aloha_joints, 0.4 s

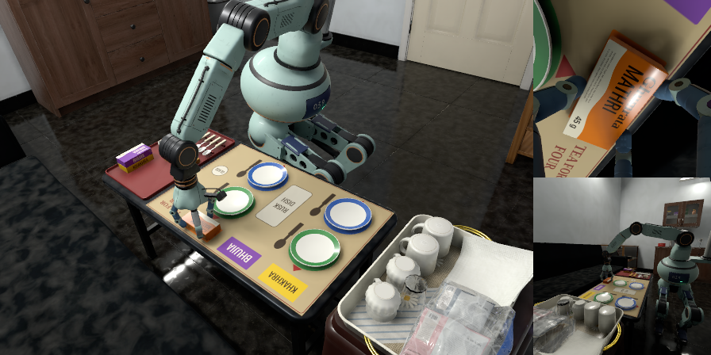R joints 79 71 65 20 44 -4, 68 -627 457, 0 -1 -100, 0 -100 1, 68, tips 0 -46 147, 34 21 146, -34 22 146. Torso joints 23. Base. Camera 798 -1058 1240, -56 56 -62, 75 66 -8
[1.383, 1.234, 1.126, 0.346, 0.759, -0.061, 0.48, 0.000, -0.046, 0.147, 0.034, 0.021, 0.146, -0.034, 0.022, 0.146, 0.023, 0.000, 0.000, 0.000]

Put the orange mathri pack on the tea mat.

[1.385, 1.235, 1.126, 0.351, 0.756, -0.071, 0.46, 0.000, -0.046, 0.147, 0.034, 0.021, 0.146, -0.034, 0.021, 0.146, 0.023, 0.000, 0.000, 0.000]
